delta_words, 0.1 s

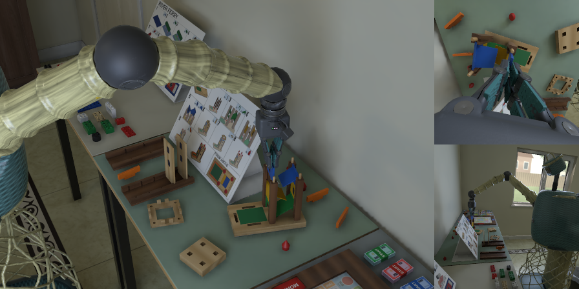R 131 912 1203, 1 100 0, -99 1 -17, 4. Base. Camera 1140, -1 58 81, 100 2 0

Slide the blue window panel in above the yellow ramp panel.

R down 11 close 4 B500500500
